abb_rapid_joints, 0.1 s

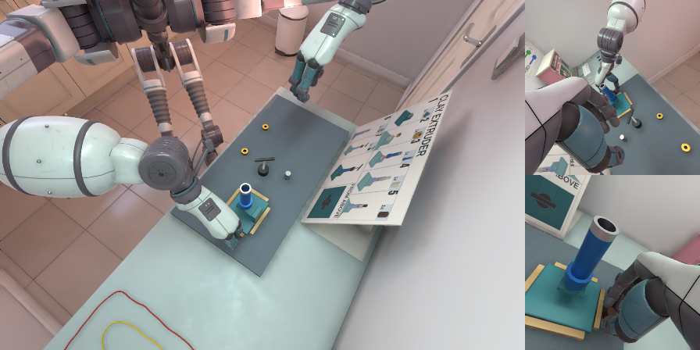R joints 140 36 -102 109 -112 59 -122, 770 11 45, 0 1 -100, 91 41 1, 14, tips 21 40 153, 33 74 155, 9 76 154. L joints 151 77 -82 119 117 -78 -11, 569 299 265, 1 1 -100, -54 84 0, 33, tips 21 -31 153, 34 -85 155, 9 -84 154. Torso joints 275. Camera 958 1 689, -42 22 -88, 36 93 6
T_ROB_R: MoveAbsJ [140.0,35.7,-102.5,109.1,-112.2,58.8,-121.6], vmax, fine, tool0;
T_ROB_R: g_MoveTo 14.4;
T_ROB_R: Set_thumb [21.3,40.0,153.1];
T_ROB_R: Set_index [33.3,73.8,155.1];
T_ROB_R: Set_middle [9.2,75.8,154.4];
T_ROB_L: MoveAbsJ [150.9,77.5,-82.4,118.8,117.4,-77.8,-10.5], vmax, fine, tool0;
T_ROB_L: g_MoveTo 32.8;
T_ROB_L: Set_thumb [21.0,-31.4,153.2];
T_ROB_L: Set_index [33.8,-84.6,154.8];
T_ROB_L: Set_middle [9.1,-84.5,154.5];
Set_torso [274.6];

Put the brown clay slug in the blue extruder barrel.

T_ROB_R: MoveAbsJ [139.9,35.5,-102.5,108.7,-111.6,59.0,-122.0], vmax, fine, tool0;
T_ROB_R: g_MoveTo 6.2;
T_ROB_R: Set_thumb [21.3,43.9,153.1];
T_ROB_R: Set_index [33.3,67.3,154.6];
T_ROB_R: Set_middle [9.2,70.8,154.4];
T_ROB_L: MoveAbsJ [150.9,77.5,-82.5,118.7,117.4,-77.8,-10.6], vmax, fine, tool0;
T_ROB_L: g_MoveTo 33.1;
T_ROB_L: Set_thumb [21.4,-31.3,153.1];
T_ROB_L: Set_index [33.7,-84.8,154.7];
T_ROB_L: Set_middle [9.3,-84.4,154.7];
